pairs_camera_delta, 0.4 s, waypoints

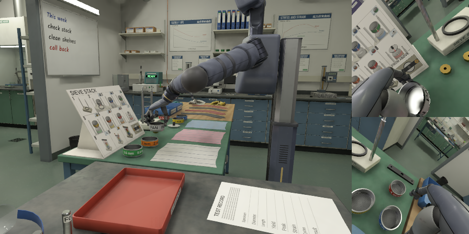R 63 -135 1690, -1 98 18, -97 -5 25, 96, tips 15 -11 123, 24 104 125, 6 104 125, -10 40 66, -21 39 59. L -94 33 1225, -1 98 18, 97 6 -25, 70, tips 15 -6 125, 24 -90 126, 6 -92 125, -10 -42 56, -22 -42 51. Base. Camera 1150, 1 -98 -18

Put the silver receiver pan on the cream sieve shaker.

R: position x=+0 y=+0 z=+0 rotation rx=+0.1 ry=-0.5 rz=+0.0 thumb thumb_x=+0 thumb_y=+0 thumb_z=+0 index index_x=+0 index_y=+0 index_z=+0 middle middle_x=+0 middle_y=-1 middle_z=+1 ring ring_x=+0 ring_y=+0 ring_z=+0 little little_x=+0 little_y=+0 little_z=+0 | L: position x=+9 y=-25 z=+40 rotation rx=+0.1 ry=-0.4 rz=-0.3 grip=-14 thumb thumb_x=+1 thumb_y=-20 thumb_z=-1 index index_x=-1 index_y=+10 index_z=+0 middle middle_x=+0 middle_y=+10 middle_z=-1 ring ring_x=+0 ring_y=+0 ring_z=+0 little little_x=+0 little_y=+0 little_z=+0 | base forward=+0 left=+0 turn_left=-0.1
